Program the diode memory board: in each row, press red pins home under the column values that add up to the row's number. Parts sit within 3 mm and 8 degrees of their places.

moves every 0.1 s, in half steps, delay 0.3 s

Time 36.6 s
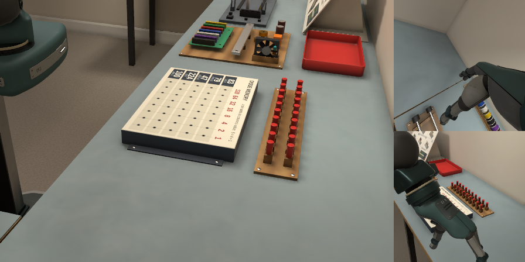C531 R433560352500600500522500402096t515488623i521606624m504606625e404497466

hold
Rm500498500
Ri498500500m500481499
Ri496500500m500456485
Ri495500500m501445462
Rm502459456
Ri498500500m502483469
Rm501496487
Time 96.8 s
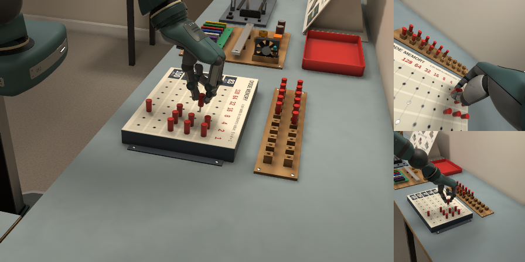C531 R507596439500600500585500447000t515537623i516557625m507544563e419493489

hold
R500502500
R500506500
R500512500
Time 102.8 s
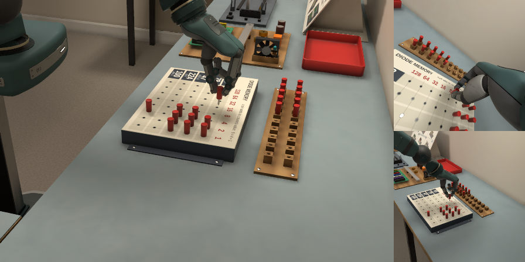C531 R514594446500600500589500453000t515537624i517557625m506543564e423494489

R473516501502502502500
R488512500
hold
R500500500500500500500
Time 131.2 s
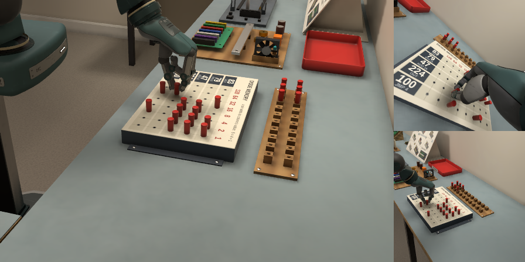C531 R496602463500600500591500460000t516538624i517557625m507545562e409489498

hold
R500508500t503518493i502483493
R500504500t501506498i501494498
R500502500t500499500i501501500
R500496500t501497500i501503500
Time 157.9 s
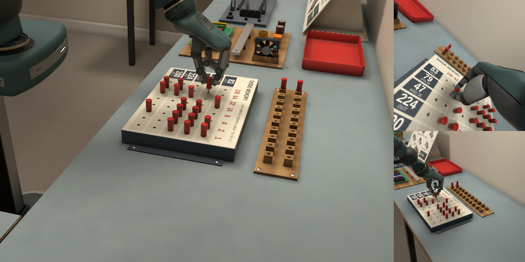C531 R512600466500600500594500466000t515537624i516557625m506545563e419492495

hold
R498506500t503521492i504479491
R498512500t503522491i504477490
R500516500t503523491
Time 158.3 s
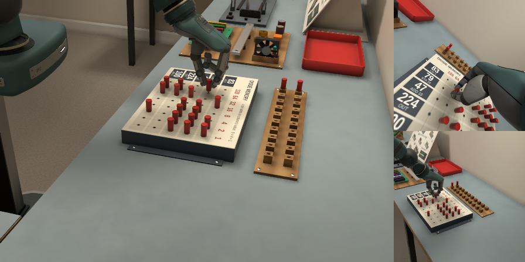C531 R512600466500600500594500466000t515537624i516557625m506545563e420492495

R500520500i504477489
R498518500
Rt505522491i503477489
hold
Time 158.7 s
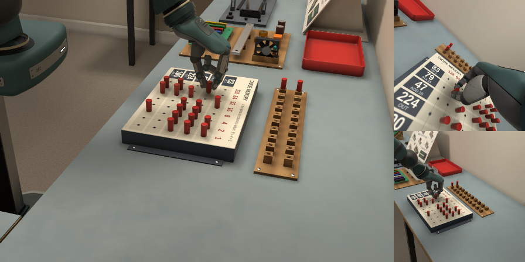C531 R512602466500600500594500466000t515538624i518557625m506545563e420492495

hold
R500508500t504517494i503483493
R500504500t501506498i501494498
R500500500500500500500t500499500i500501500
R500496498t500497500i499503500
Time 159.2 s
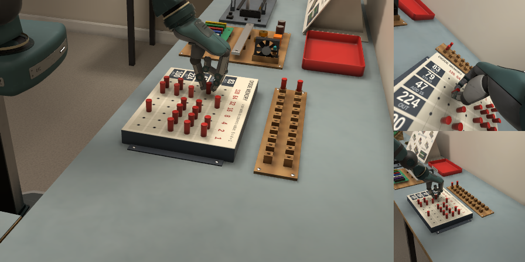C531 R512602466500600500594500466000t514537624i516556625m507545562e421492495

R500484498i500502500
R506470501
R529464510500496500500
R557468519500492500500m500500501
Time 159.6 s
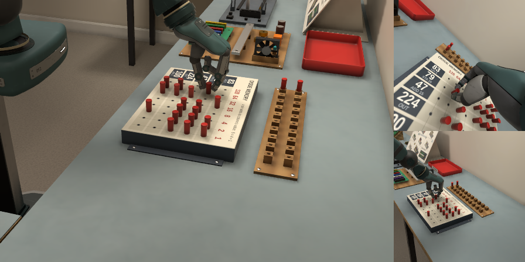C531 R512602466500600500594500466003t514534624i516559625m507545562e421492495

R583482526500488500500t501499500i500501500m500500502
R596494532500488500500m500499507
R603500536500488500500m500499505
R603500536500488500500m500499507
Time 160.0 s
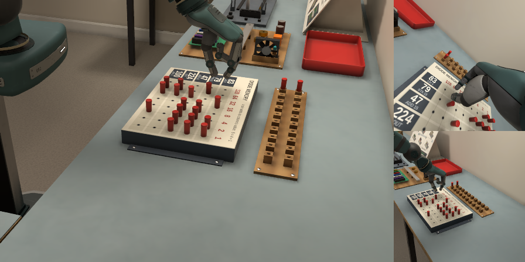C531 R520595469500600500595500470004t514534624i516560625m507545563e421492495

R599504535500490498500i499501500m500500505
R588510531500492498500m500500505
R565526525500494498500
R540538516500496498500
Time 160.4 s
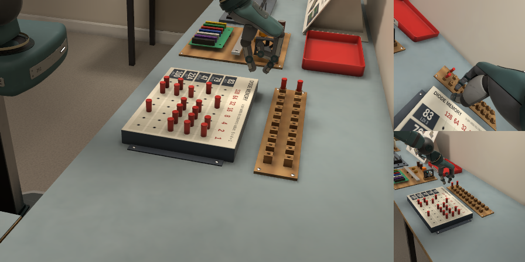C531 R541595475499600500598501479004t515533624i516561625m507543570e435498495

R519538508
R506528503
R500516500
R498506500
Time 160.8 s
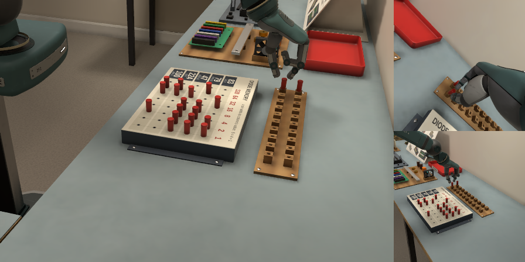C531 R553601480499600500598501482005t515533624i515562625m507544574e447506494

hold
hold
Rt500503500i500496500
hold
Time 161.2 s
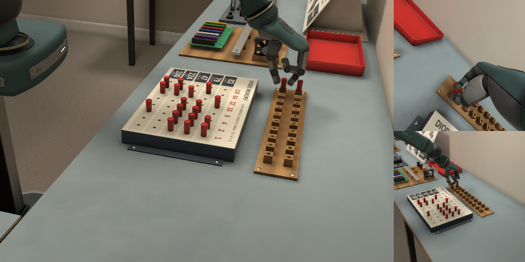C531 R553604480500600500598500482005t515533624i515562625m507544574e449507494

Ri501495500
Ri500499500
Rt501504499i501494498
Rt502510497i502489496m500500497
R500496500t502515495i503485494
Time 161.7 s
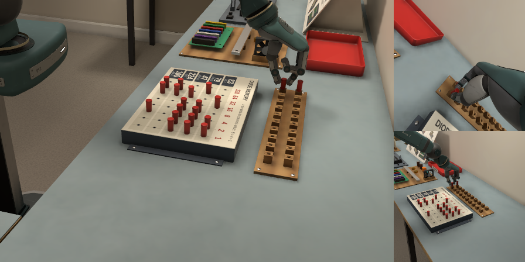C531 R553604480500600500598500482002t515535624i516559626m507544574e449507494

R500480500m500500497
R494462497m500500497
R468454486500502500500m500500497
R438460472500506500500m500500497
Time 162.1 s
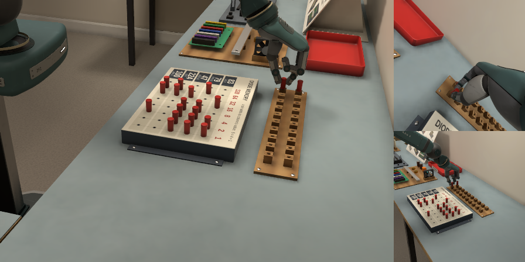C531 R553604480500600500598500482000t515536624i516557625m507544572e449507494

R418476462500510500500m500500497
R408492458500512500500
R409500456500512502500m500500497
R414500457500512502500
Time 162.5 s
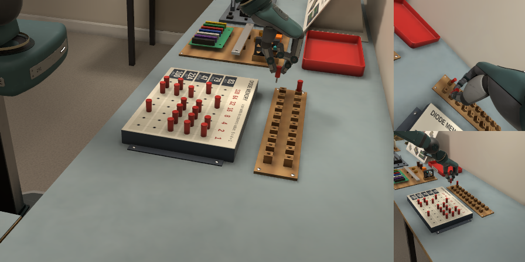C531 R547596477500600500598500480000t515537624i517557625m507544568e441502494

R429504464500512502500
R442508473500510502500m500501498
R463512481
R478516488500504502500
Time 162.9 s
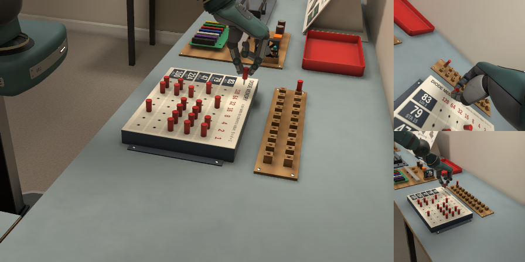C531 R529594469501600500596499472000t515537624i517556625m507544565e428495494

R491512492
hold
hold
hold
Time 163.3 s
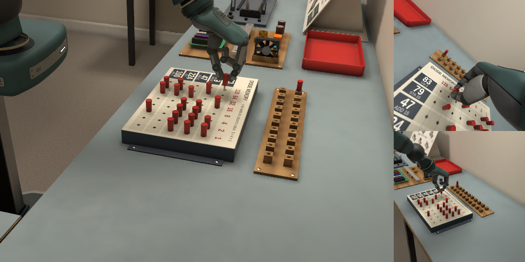C531 R520597465500600500594500467000t515537623i517556625m507545563e424493494

R502502500
R502506500t503513495i501487495
R500512500
R498516500
R498514500
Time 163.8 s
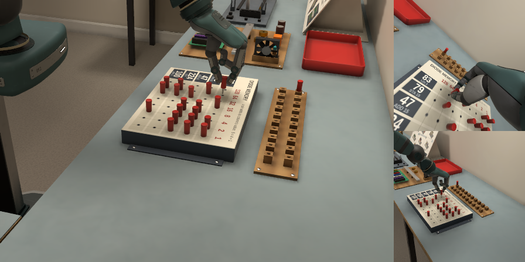C531 R520598464500600500594500467000t515537623i517556625m507545563e424493494

R498508500
R498506500
hold
R498504500
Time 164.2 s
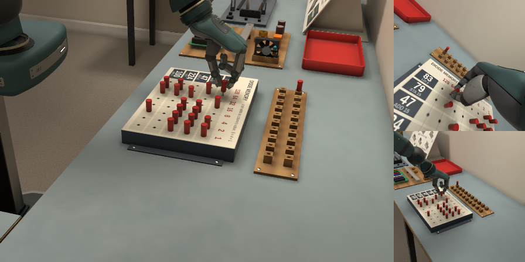C531 R520600464500600500594500467000t515537623i516557625m507545563e425494493

hold
Rt503516495i503484494
R498506500t503521492i504479491
R498512500t503522491
